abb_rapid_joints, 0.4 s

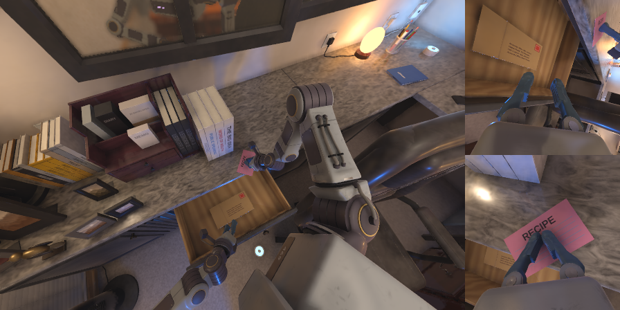R joints 116 36 -18 125 -32 38 123, 336 -332 816, 60 3 -80, 6 -100 1, 0. L joints 53 28 69 121 3 43 -59, 219 -60 802, 25 -69 -68, -24 -72 65, 28. Torso joints 482. Base. Head -51 64. Camera 200 -49 1505, 28 -34 -90, -77 -64 0
T_ROB_R: MoveAbsJ [116.3,36.0,-17.5,124.5,-32.3,37.9,122.7], vmax, fine, tool0;
T_ROB_R: g_MoveTo 0.0;
T_ROB_L: MoveAbsJ [53.0,28.0,68.8,121.1,3.4,43.0,-59.2], vmax, fine, tool0;
T_ROB_L: g_MoveTo 28.2;
Set_torso [482.0];
Set_base [0.0,0.0,0.0];
Set_head [-50.6,63.6];

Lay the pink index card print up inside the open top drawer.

T_ROB_R: MoveAbsJ [115.0,38.6,-18.6,129.8,-37.7,42.0,114.6], vmax, fine, tool0;
T_ROB_R: g_MoveTo 0.2;
T_ROB_L: MoveAbsJ [51.2,24.2,70.3,116.3,0.7,40.0,-57.5], vmax, fine, tool0;
